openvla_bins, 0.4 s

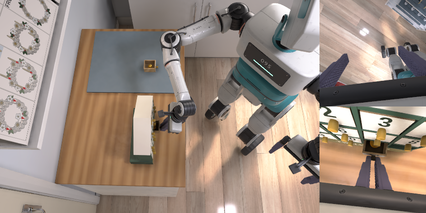R 17 98 1269, -34 35 87, 2 -93 38, 11. L 446 203 921, 3 39 92, -65 -69 31, 128. Base. Camera 2126, -3 -39 -92

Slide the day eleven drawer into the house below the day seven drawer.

108 128 129 127 129 129 43 128 128 128 128 128 128 255 128 128 128
